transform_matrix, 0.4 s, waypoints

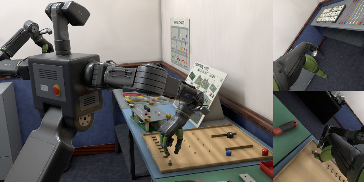R 94 -482 61, -2 0 -100, -89 45 2, 10, tips 14 29 125, 15 65 125, 6 44 74, -10 40 66, -22 39 60. L 298 500 322, 0 0 -100, -94 -35 0, 96, tips 15 12 123, 21 -106 124, 4 -106 125, -13 -107 122, -28 -104 102. Base. Camera -821 -1066 579, 75 61 -25, 62 -78 -5
right matrix: -0.447 -0.894 -0.016 0.094 -0.895 0.447 0.002 -0.482 0.005 0.015 -1.000 0.061; gripper: 0.010; thumb: 0.014 0.029 0.125; index: 0.015 0.065 0.125; middle: 0.006 0.044 0.074; ring: -0.010 0.040 0.066; little: -0.022 0.039 0.060
left matrix: 0.346 -0.938 -0.003 0.298 -0.938 -0.346 -0.002 0.500 0.001 0.004 -1.000 0.322; gripper: 0.096; thumb: 0.015 0.012 0.123; index: 0.021 -0.106 0.124; middle: 0.004 -0.106 0.125; ring: -0.013 -0.107 0.122; little: -0.028 -0.104 0.102
base: 0.000 0.000 0.000

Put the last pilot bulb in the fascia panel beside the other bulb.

right matrix: -0.448 -0.894 -0.016 0.093 -0.894 0.448 0.002 -0.472 0.005 0.015 -1.000 0.039; thumb: 0.015 0.029 0.125; index: 0.015 0.064 0.126; little: -0.021 0.039 0.060
left matrix: 0.346 -0.938 -0.004 0.298 -0.938 -0.346 -0.003 0.500 0.001 0.005 -1.000 0.322
